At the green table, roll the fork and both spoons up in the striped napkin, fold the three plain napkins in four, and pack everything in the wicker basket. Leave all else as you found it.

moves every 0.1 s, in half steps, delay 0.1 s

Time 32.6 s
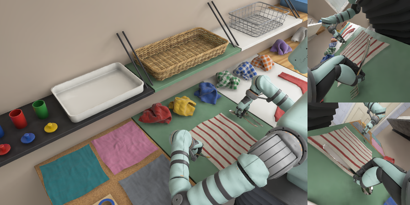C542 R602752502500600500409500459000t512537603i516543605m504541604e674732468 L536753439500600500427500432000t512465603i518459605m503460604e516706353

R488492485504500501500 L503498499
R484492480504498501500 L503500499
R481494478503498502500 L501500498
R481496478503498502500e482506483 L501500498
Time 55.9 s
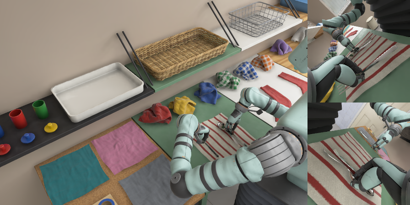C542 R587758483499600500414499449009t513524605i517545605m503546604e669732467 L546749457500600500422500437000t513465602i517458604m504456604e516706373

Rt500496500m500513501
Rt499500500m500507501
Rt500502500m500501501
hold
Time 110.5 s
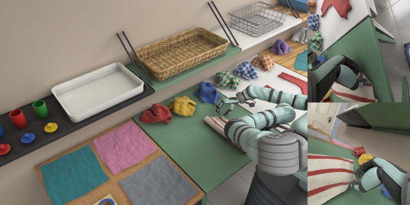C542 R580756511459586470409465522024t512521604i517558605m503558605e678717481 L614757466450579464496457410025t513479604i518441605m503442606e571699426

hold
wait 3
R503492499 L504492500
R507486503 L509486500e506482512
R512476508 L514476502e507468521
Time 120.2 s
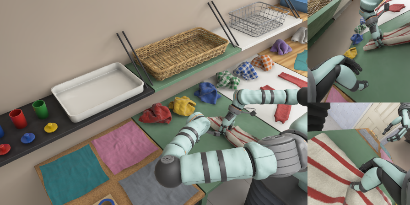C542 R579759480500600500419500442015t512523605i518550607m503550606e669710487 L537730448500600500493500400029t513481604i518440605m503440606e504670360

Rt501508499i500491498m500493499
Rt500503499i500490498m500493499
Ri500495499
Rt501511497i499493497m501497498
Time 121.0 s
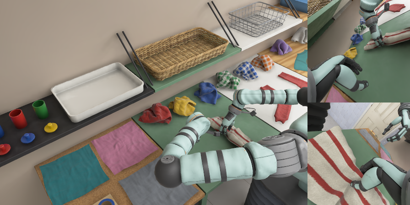C542 R579759480500600500419500442007t512525605i518544605m504546605e669710487 L537730448500600500493500400029t513481604i518440605m503440606e504670360

Rm500497499
Rt502511497i499493498
Rt502512496m500496498
Rt502513496i499491497
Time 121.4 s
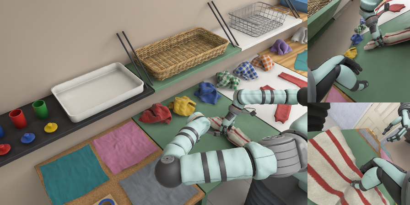C542 R579759480500600500419500442007t512526605i518544606m504547605e669710487 L537730448500600500493500400029t513481604i518440605m503440606e504670360

Rt501512497i499492497
Rt501509498i500494498m500496499
Rt501510497i500493497
hold
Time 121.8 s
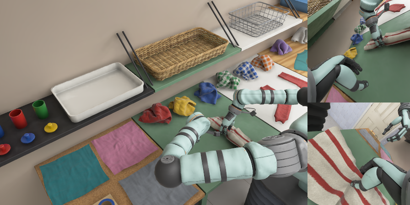C542 R579759480500600500419500442007t512526605i518544606m504546606e669710487 L537730448500600500493500400029t513481604i518440605m503440606e504670360

R503496499t501510498i499494498
R503494499
R502488501
R502480501i499493497
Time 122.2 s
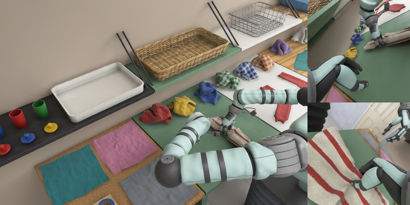C542 R579758480500600500419500442005t512527605i518544606m504546606e669710488 L537730448500600500493500400029t513481604i518440605m503440606e504670360

R504474500t502511497i499492497m500496498
R506472501498498504500t502512496i499492497m500495498 L503496499
R507470503495498506500t502513496i499492497
R511472505494500508500t502514496i499491497m500495498
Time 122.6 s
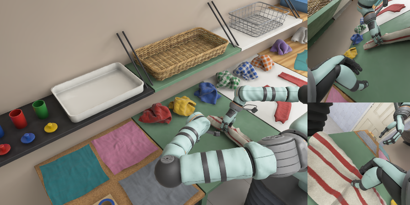C542 R580753480498600499419498441004t512527605i517543606m503545605e670708489 L537730448500600500493500400029t513481604i518440605m503440606e504670360

R511474505492500512500t502515495i499490496
R513476506491500514500t502517495i499489496m500495498
R512478508492500512500t503519494i500489495m501494497
R512482508490500511500t503520493i500488495
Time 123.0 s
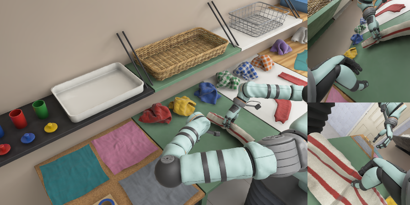C542 R582748482490599493420488442004t511526605i516541605m503544605e675708490 L537730448500600500493500400029t513481604i518440605m503440606e504670360

R513484506489500513500t503521493
R513486506491500514500m500493497
R513486506492500512500
R513488506490500511500
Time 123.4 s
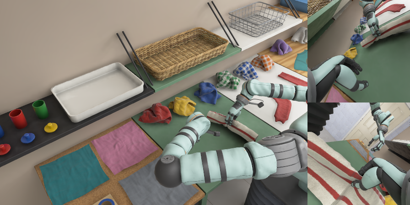C542 R584746483481597486421476443003t511527605i517541605m504544605e680709489 L537730448500600500493500400029t513481604i518440605m503440606e504670360

R513488506492500512500i500488495
R513490506492500512500
R512488508491500514500
R513490506491500514500
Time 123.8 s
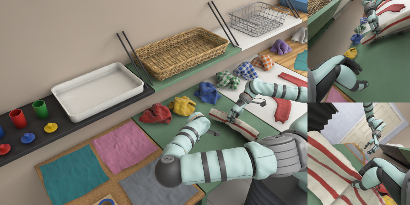C542 R586743485471593479424464445003t510526605i515541605m504543605e684711486 L537730448500600500493500400029t513481604i518440605m503440606e504670360

R513492506492500512500
R511494505493500510500
R509496504494500508500
R507496503495500506500
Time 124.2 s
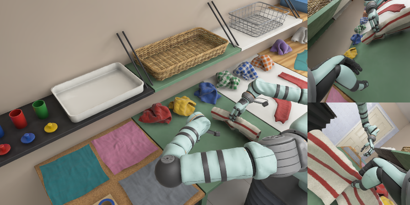C542 R588742486463589474428455448003t510526605i515540605m504543605e686713484 L537730448500600500493500400029t513481604i518440605m503440606e504670360

hold
R503496499499500502500
hold
hold
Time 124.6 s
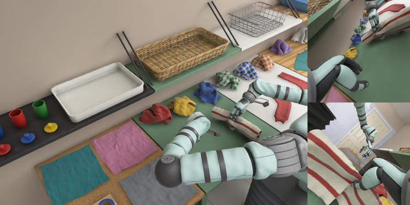C542 R589742486462588472428453448003t510526605i515540605m504543605e687713483 L537730448500600500493500400029t513481604i518440605m503440606e504670360

hold
R503498499
R505500503501500498500
R511502505502500496500
R514504507504500497500
R517506511504500495500
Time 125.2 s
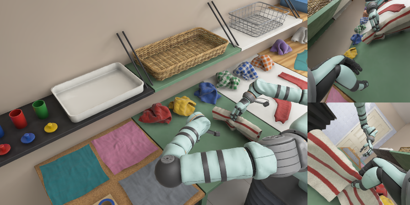C542 R590743487463589473428455448003t510526605i515540605m504543605e688713484 L537730448500600500493500400029t513481604i518440605m503440606e504670360

R521508512505500494500
R521508512505500494500
R519508511503500495500
R519508511503500495500
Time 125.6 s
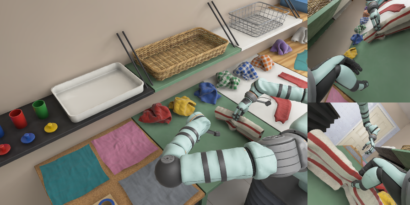C542 R594746490467591476426459447003t510526605i515540605m504543605e690711485 L537730448500600500493500400029t513481604i518440605m503440606e504670360

R519506511505500494500
R518506509506500492500
R518508509507498490500
R517508511507498490500
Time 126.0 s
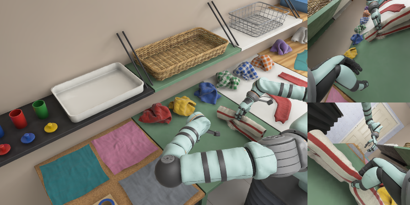C542 R598748493471593479424464446003t510526605i515540605m504542605e691710485 L537730448500600500493500400029t513481604i518440605m503440606e504670360

R517506511509500491500
R515504510509500491500
R516506508507498490500
R516506508507498490500
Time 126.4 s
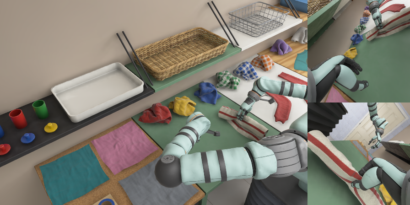C542 R602751496479597485422475443003t510526605i515540605m504542605e693708487 L537730448500600500493500400029t513481604i518440605m503440606e504670360

R514504507507500490500
R514502507507500490500
R514502507507498490500
R513502506507498490500
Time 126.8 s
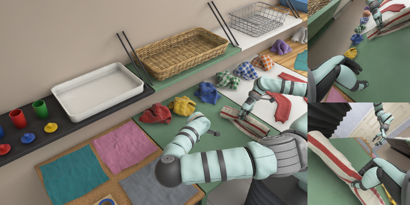C542 R605752498487599490421484441003t510526605i515540605m504542605e694705489 L537730448500600500493500400029t513481604i518440605m503440606e504670360

R512502508509500491500
R513500506509500491500
R511500505507500490500
R511500505506498492500
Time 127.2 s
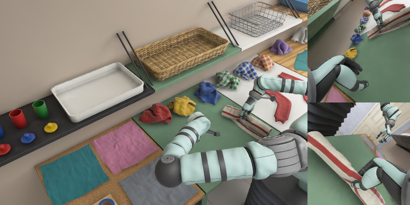C542 R608754500493600495420492440003t510526605i515540605m504542605e694704490 L537730448500600500493500400029t513481604i518440605m503440606e504670360

R511500505506498492500
R511500505507500490500
R511500505507500490500
R511500505509500491500
